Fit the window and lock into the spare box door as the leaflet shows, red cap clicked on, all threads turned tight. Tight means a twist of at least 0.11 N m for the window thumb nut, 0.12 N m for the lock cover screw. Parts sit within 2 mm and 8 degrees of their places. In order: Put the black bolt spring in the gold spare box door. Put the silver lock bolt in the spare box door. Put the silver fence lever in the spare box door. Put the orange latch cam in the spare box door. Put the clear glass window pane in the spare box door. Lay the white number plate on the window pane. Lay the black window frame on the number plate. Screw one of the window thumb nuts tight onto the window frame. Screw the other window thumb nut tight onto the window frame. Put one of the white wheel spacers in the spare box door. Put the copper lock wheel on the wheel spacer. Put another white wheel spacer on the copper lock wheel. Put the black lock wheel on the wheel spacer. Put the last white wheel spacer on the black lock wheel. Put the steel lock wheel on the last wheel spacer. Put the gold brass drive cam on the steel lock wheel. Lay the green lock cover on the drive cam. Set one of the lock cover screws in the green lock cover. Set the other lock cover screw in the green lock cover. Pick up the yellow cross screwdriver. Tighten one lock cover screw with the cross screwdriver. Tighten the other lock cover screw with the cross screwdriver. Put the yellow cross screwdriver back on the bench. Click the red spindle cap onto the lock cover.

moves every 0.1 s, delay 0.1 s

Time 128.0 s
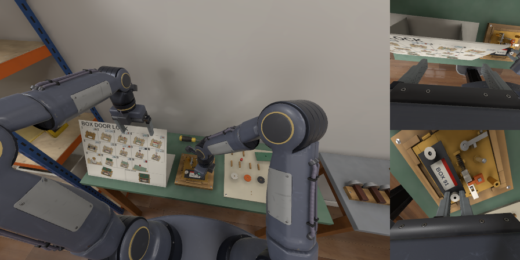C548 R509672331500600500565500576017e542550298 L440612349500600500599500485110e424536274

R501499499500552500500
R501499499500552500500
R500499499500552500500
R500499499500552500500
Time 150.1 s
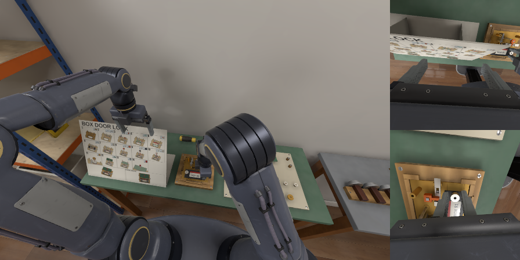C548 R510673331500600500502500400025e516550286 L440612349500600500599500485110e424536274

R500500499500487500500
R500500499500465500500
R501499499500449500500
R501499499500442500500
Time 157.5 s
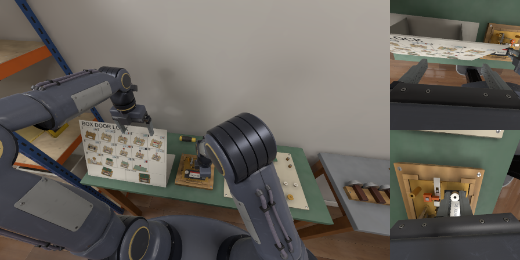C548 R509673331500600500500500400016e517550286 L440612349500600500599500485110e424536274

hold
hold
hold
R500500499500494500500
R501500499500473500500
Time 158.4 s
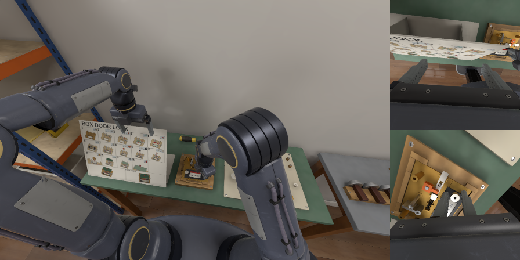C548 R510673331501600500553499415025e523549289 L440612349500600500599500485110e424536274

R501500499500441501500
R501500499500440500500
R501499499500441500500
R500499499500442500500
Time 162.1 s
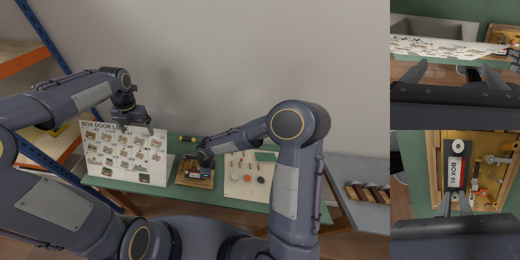C548 R510673331499600500522500598016e549552302 L440612349500600500599500485110e424536274

R501500499500559499500
R501500499500559500500
R501500499500558500500
R502500499500558500500
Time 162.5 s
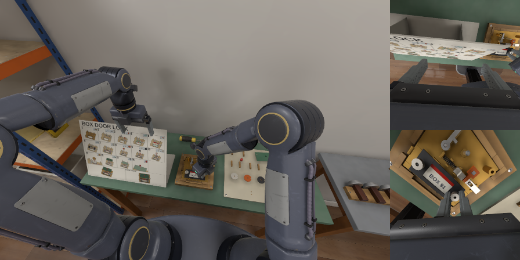C548 R510673331500600500587500550016e540550297 L440612349500600500599500485110e424536275

R502500499500559499500
R502500499500558499500
R502500499500559499500
R502500499500555499500
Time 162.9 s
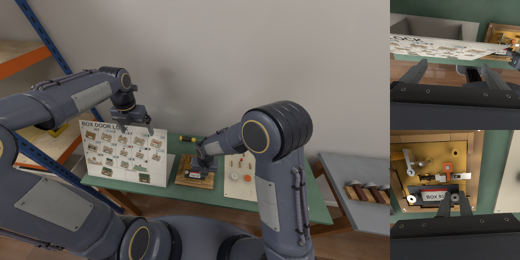C548 R510673331500600500598500479016e533549294 L440612349500600500599500485110e424536275

R502500499500542499500
R501500499500527500500
R501499499500494500500
hold
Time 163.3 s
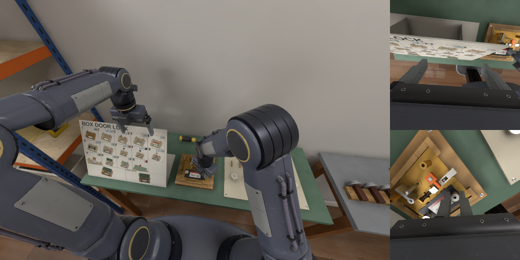C548 R510673331500600500567500426016e527549291 L441612349500600500599500485110e424536275

hold
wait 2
R501499499500499500510
hold
hold
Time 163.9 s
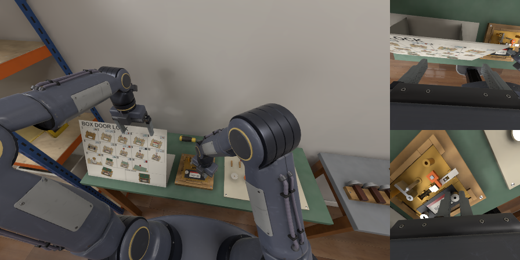C548 R510673331500600500577500436016e527549291 L440612349500600500599500485110e424536274

hold
hold
hold
R500498499
R500491499
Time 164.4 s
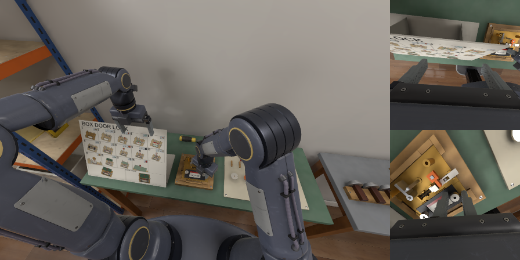C548 R510673331500600500577500436026e527549291 L440612349500600500599500485110e424536274

R502483499
R506476498500499500500
R513476497500496500500
R528483497500491500500
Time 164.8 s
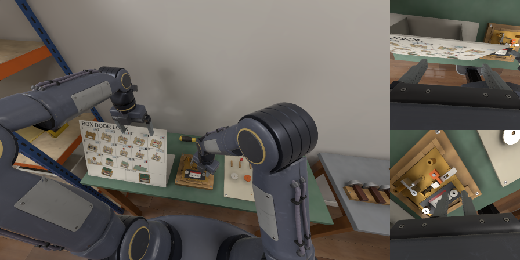C548 R511665331500600500578500437026e530545288 L440612349500600500599500485110e424536274

R543493496500486500500
R553499495500482500500
R556500495500481500500
R557499495500481500500
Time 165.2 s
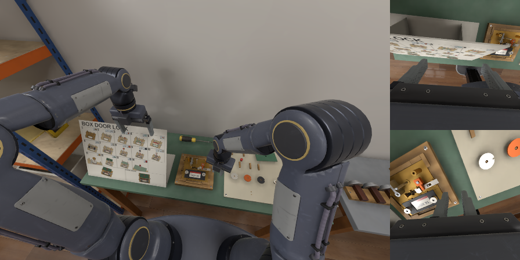C548 R528663329500600500589500455026e543541285 L440612349500600500599500485110e424536274

R557499495500481500500
R558499494500480500500
R557500494500480500500
R556500495500481500500
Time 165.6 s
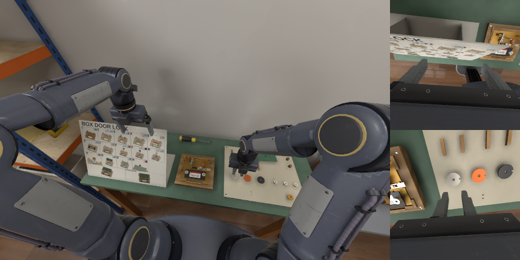C548 R554663327499600500599501484026e564540282 L440612349500600500599500485110e424536274

R557500495500481499500
R556499495501481499500
R557499495501480499500
R556500495500480500500
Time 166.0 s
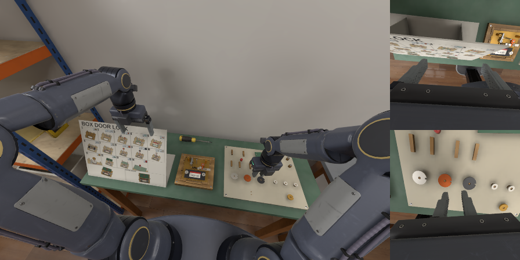C548 R575663325500600500600500508026e574541279 L440612349500600500599500485110e424536274

R554503495500481500500
R547512496500484500500
R536522496500487499500
R520525497500492499500
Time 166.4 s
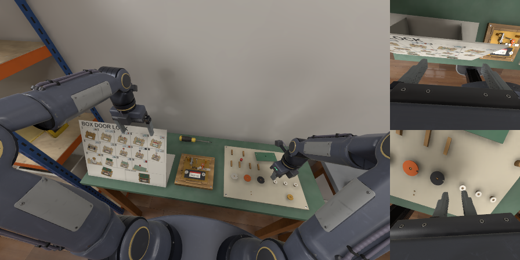C548 R597667323499600500594501534026e586546278 L440612349500600500599500485110e424536275

R508519499
R501510499
hold
hold
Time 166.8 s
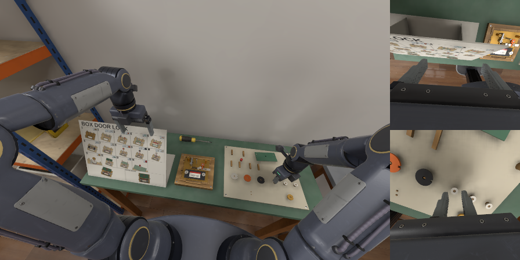C548 R599673323500600500593500537026e588549281 L440612349500600500599500485110e424536274

hold
hold
hold
R499500500
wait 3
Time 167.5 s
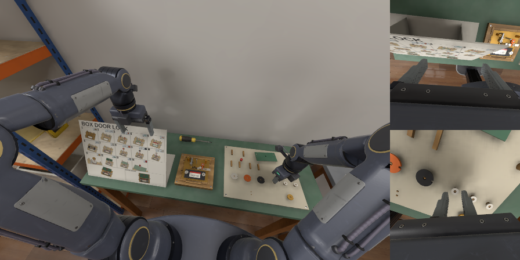C548 R599673323500600500593500537026e588549282 L440612349500600500599500485110e424536274

R499505499
R499511499
R500514499
R500511499
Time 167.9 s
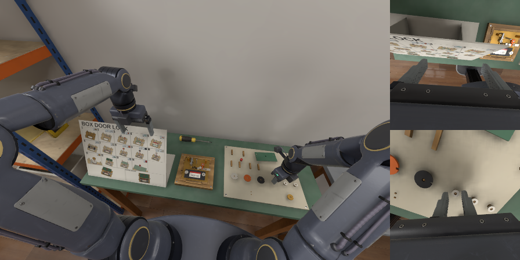C548 R599677323500600500593500537026e588551285 L440612349500600500599500485110e424536274

R500506499
hold
hold
R500499500500500500483
hold
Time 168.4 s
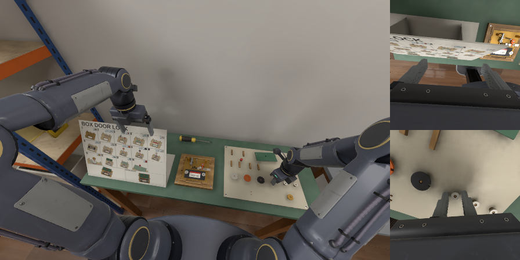C548 R599678323500600500593500537026e589552286 L440612349500600500599500485110e424536274

hold
hold
hold
hold
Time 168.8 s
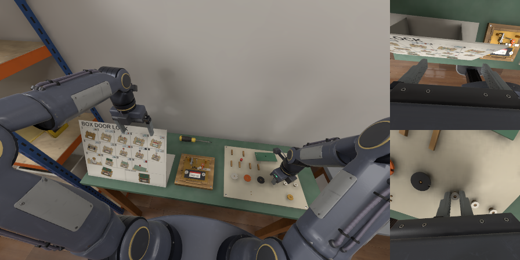C548 R599678323500600500593500537016e589552286 L440612349500600500599500485110e424536274

hold
hold
R500492499
R499483499
R496470499
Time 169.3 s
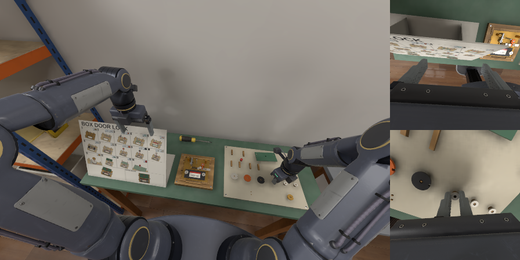C548 R599675323500600500593500537015e588550283 L440612349500600500599500485110e424536274

R491463501500498500500
R478468505500493500500
R464479508500489500500
R453490511500486500500
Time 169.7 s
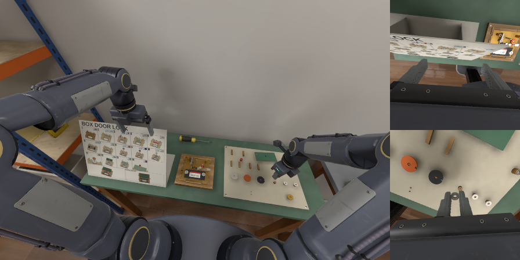C547 R590663326500600500590500544015e583544277 L440612349500600500599500485110e424536275

R448496512500484501500
R446499512500483501500
R446499512500483500500
R446499513500484500500
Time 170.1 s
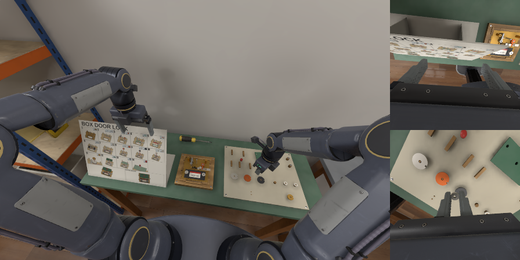C548 R569662331500600500577500564015e577543281 L440612349500600500599500485110e424536274

R446500513500484500500
R447500512501484501500
R447500512501484501500
R447499512500484501500
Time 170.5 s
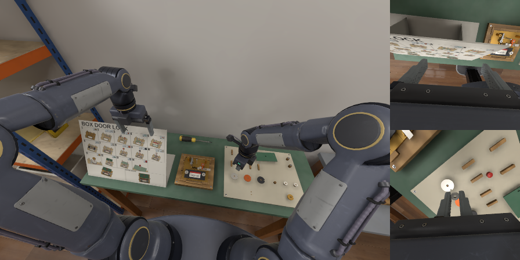C548 R547662337500600500561500580015e569545289 L440612349500600500599500485110e424536274

R446499513500483500500
R448499513500484500500
R446500513501483500500
R446500512500483501500
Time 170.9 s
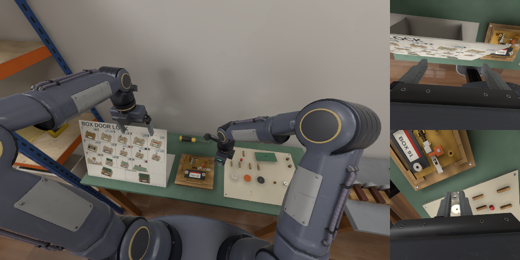C548 R528662342500600499543500590015e561548295 L440612349500600500599500485110e424536274

R447499512500484501500
R453499511500486501500
R459500509501487500500
R472502506501491500500
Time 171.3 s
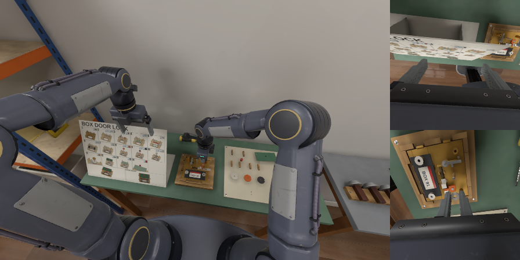C548 R505662348500600499520501598015e548555304 L440612349500600500599500485110e424536274

R485504503501495500500
R495503501
hold
hold
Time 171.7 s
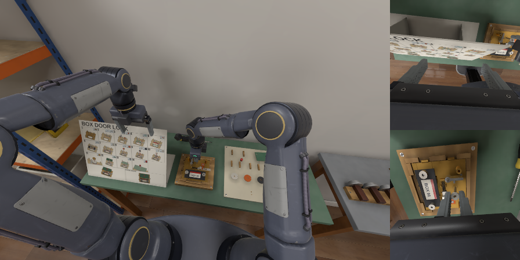C548 R501664349500600500515500599015e545556305 L440612349500600500599500485110e424536274

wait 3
R502500499
hold
R502499499
hold
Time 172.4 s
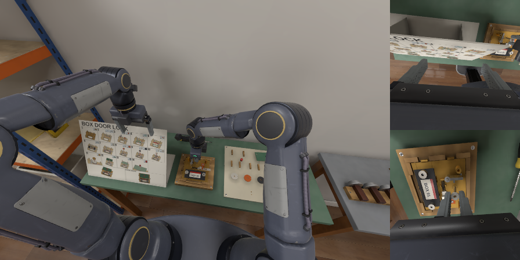C548 R501664349500600500515500599015e545556305 L440612349500600500599500485110e424536274

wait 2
R501501499
R501502499
R501502499
R501501499
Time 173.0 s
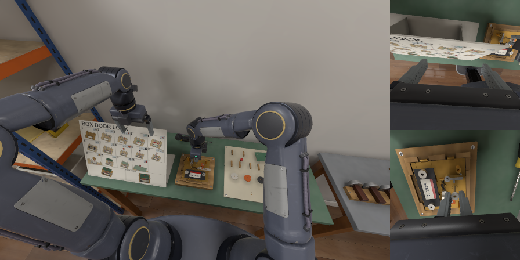C548 R501664349500600500515500599015e545557306 L440612349500600500599500485110e424536274

R501501498
R501501498500500501500
R501501499
R501500499500500500500
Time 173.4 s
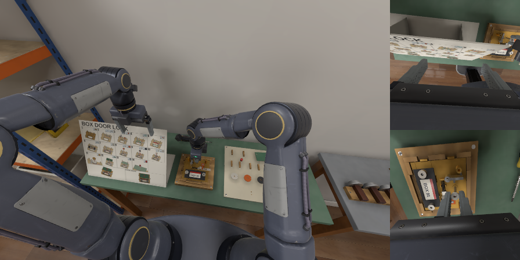C548 R501665349499600500515500599015e546557306 L440612349500600500599500485110e424536274

R501500499
R501501500
R501503500
R501504499
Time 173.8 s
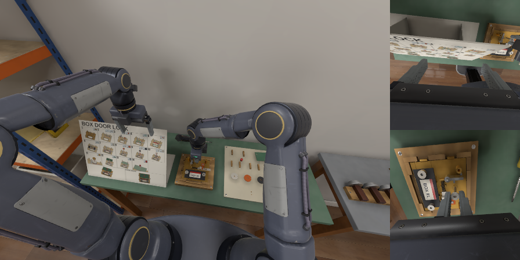C548 R501665349500600500515500599015e545557306 L440612349500600500599500485110e424536274

R501505498
R501505498
R501505499
R501504499
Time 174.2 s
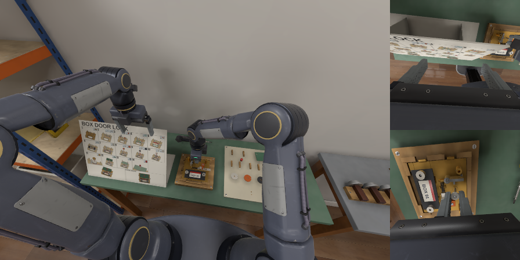C548 R502668349500600500515500599015e545558307 L440612349500600500599500485110e424536274

R501505499
R501505499e495502501
R501505499
R500504499
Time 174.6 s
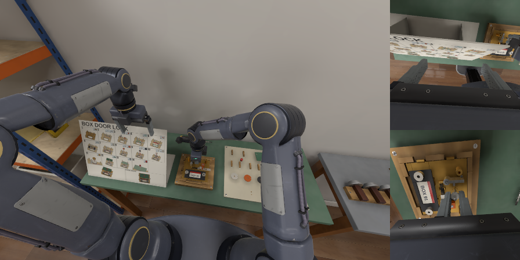C548 R502670349500600500515500599015e544559308 L440612349500600500599500485110e424536274

R500504499
R500504499
R501505499
R501505499
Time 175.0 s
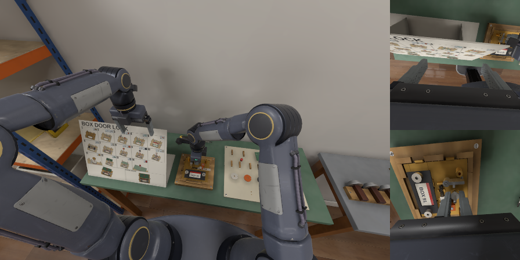C548 R501672349500600500515500599015e543560308 L440612349500600500599500485110e424536274

R501505499
R501504499
R501504499
R501504499
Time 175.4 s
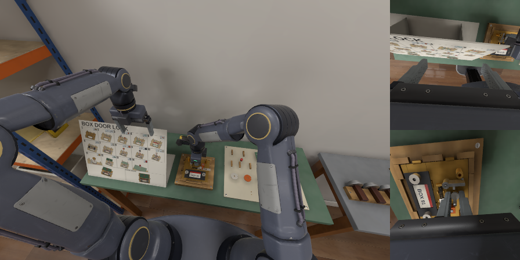C548 R502674349500600500515500599015e542561309 L440612349500600500599500485110e424536274

hold
hold
hold
R500500499500500500510
R500500499500500500506
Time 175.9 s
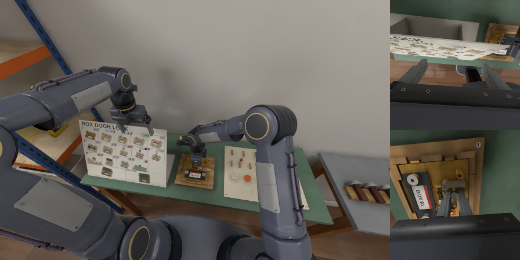C548 R502675349500600500515500599015e542561310 L440612349500600500599500485110e424536274

hold
hold
hold
R501499498
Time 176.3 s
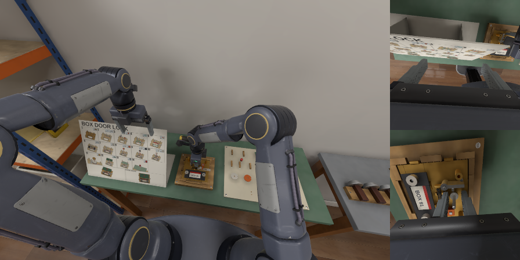C548 R501675349500600500515500599022e542562310 L440612349500600500599500485110e424536274

R501495498
R501487499
R502478499
R504470498
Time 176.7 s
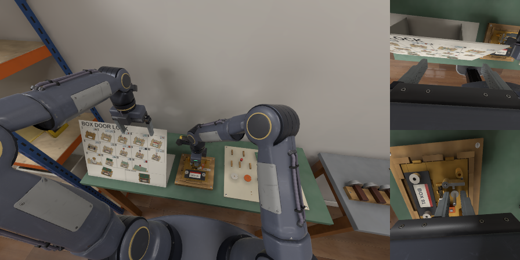C548 R502671349500600500515500599021e543559308 L440612349500600500599500485110e424536274

R514472494500500500525
R530481490
R545492486
R554498484
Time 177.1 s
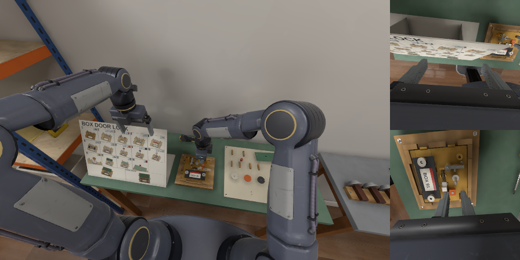C548 R512663345500600500515500599036e552552301 L440612349500600500599500485110e424536274

R556499482
R556499482
R556499482
R557500482
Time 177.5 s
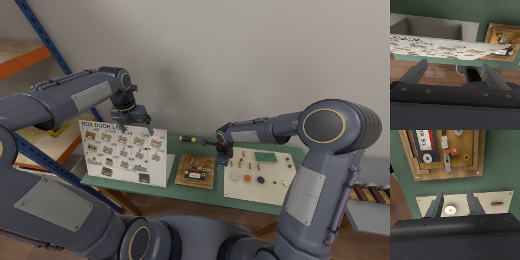C548 R535662338500600500515500599046e566547293 L440612349500600500599500485110e424536274

R556500482
R555500482
R552506483
R545516485
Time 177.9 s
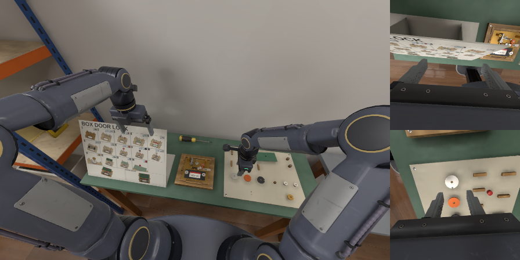C548 R555663332500600500515500599046e575545286 L440612349500600500599500485110e424536274

R530523490
R515523495
R504516498
R500507499
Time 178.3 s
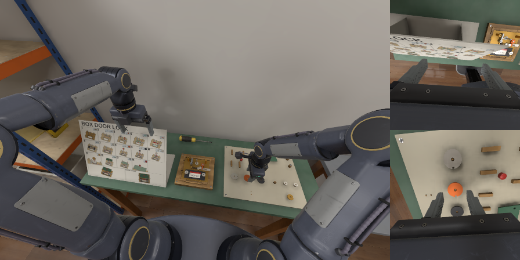C548 R565672328500600500515500599046e581548286 L440612349500600500599500485110e424536274

R500501499
hold
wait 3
R499500499
hold
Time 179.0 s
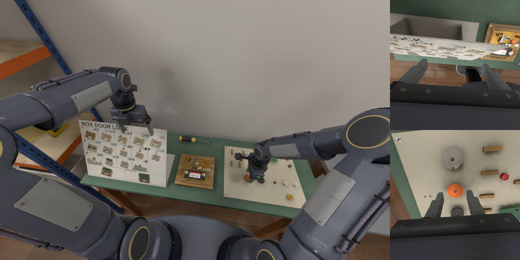C548 R565673329500600500515500599046e581549288 L440612349500600500599500485110e424536274

hold
hold
R500505500
R500510500
R500513500
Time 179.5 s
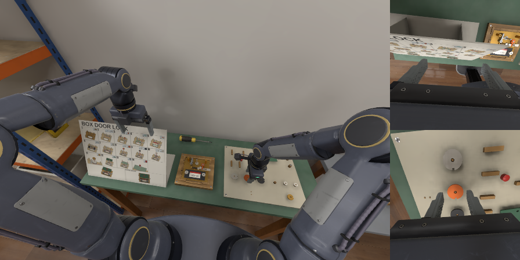C548 R565675329500600500515500599046e580550290 L440612349500600500599500485110e424536274

R500510499
R500506499
hold
hold
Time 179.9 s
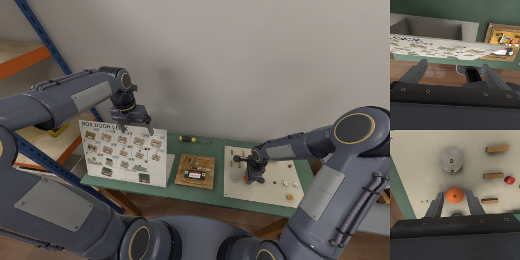C548 R565678329500600500515500599046e580552292 L440612349500600500599500485110e424536274

R500499499500500500480
hold
hold
hold
hold
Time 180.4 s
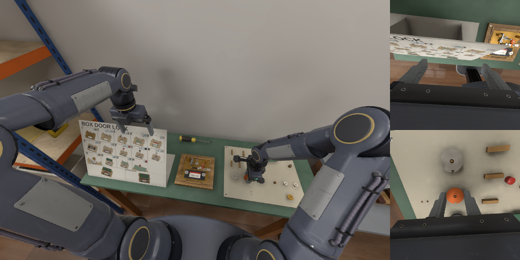C548 R565678329500600500515500599035e580552292 L440612349500600500599500485110e424536274

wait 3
R500492499
R500483499
R497470500
R491463502
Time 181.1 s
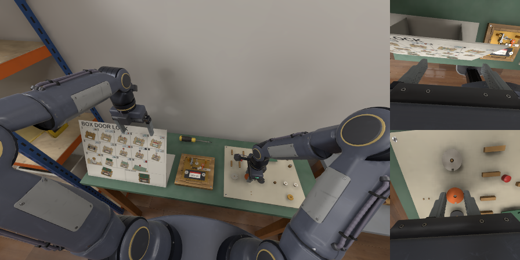C548 R565672329500600500515500599035e580548287 L440612349500600500599500485110e424536274

R478467506
R464477510
R454490513
R449497515
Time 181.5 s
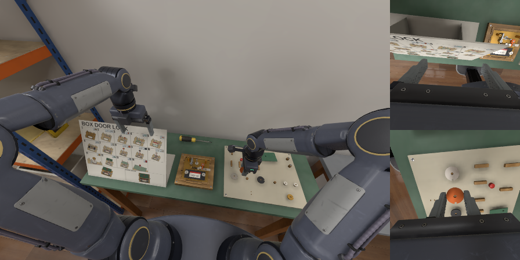C548 R555662332500600500515500599035e578545284 L440612349500600500599500485110e424536275

R448500515
R448499515
R447499515
R448499515
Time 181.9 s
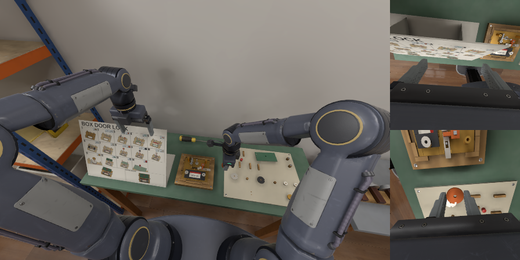C548 R530662340500600499515501599035e564548295 L440612349500600500599500485110e424536274

R448500515
R448500514
R451500513
R459500512
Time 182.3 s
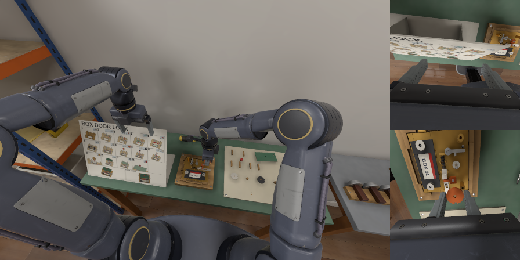C548 R512662345500600499515501599035e554552301 L440612349500600500599500485110e424536274

R472502508
R486504504
R495503501
hold
